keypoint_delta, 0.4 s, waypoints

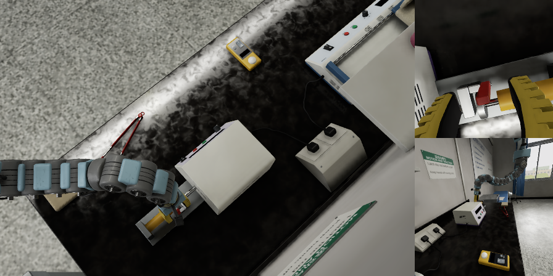R -91 1342 191, 15 97 -16, -74 0 -67, 56. Base. Camera 2284, 1 95 31, 100 -1 0

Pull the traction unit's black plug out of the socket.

R462462504524491480518490474
